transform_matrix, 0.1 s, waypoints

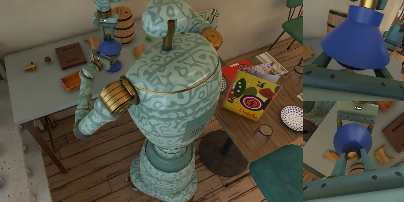R 522 8 1046, 0 0 -100, 70 71 0, 36. L 519 9 937, 41 -91 -8, -91 -41 0, 90. Base. Camera -393 487 1850, 45 -39 -81, -64 -77 2
right matrix: -0.710 0.704 0.004 0.522 0.704 0.710 0.002 0.008 -0.002 0.004 -1.000 1.046; gripper: 0.036
left matrix: 0.031 -0.913 0.406 0.519 -0.072 -0.408 -0.910 0.009 0.997 -0.001 -0.079 0.937; gripper: 0.090
base: 0.000 0.000 0.000

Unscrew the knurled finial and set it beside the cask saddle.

right matrix: -0.059 0.998 0.004 0.522 0.998 0.059 -0.003 0.008 -0.003 0.004 -1.000 1.046
left matrix: 0.028 -0.914 0.404 0.519 -0.065 -0.405 -0.912 0.008 0.997 0.000 -0.071 0.938; gripper: 0.079
base: 0.000 0.000 -0.001
